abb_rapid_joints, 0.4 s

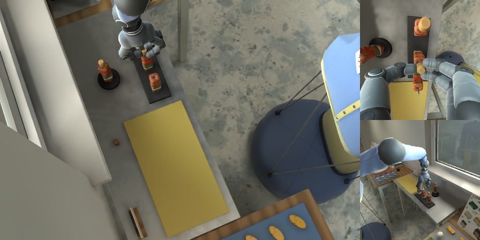R joints 119 38 -126 104 -71 23 -41, 743 -268 137, -10 -1 -99, -97 -22 10, 8, tips 0 -17 157, 15 15 160, -15 12 160. Torso joints 622. Base. Camera 717 325 1342, -4 -28 -96, -99 15 0
MoveAbsJ [119.2,37.7,-126.0,104.1,-71.4,22.6,-41.2], vmax, fine, tool0;
g_MoveTo 7.8;
Set_thumb [0.0,-17.0,157.5];
Set_index [15.2,14.8,159.7];
Set_middle [-15.2,11.9,159.5];
Set_torso [622.2];
Set_base [0.0,0.0,0.0];

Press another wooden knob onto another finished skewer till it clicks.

MoveAbsJ [119.2,37.6,-126.0,104.0,-71.5,22.7,-41.3], vmax, fine, tool0;
g_MoveTo 23.1;
Set_thumb [0.0,-26.0,157.7];
Set_index [15.2,24.5,159.1];
Set_middle [-15.2,23.8,158.7];
Set_base [-0.2,0.1,0.0];
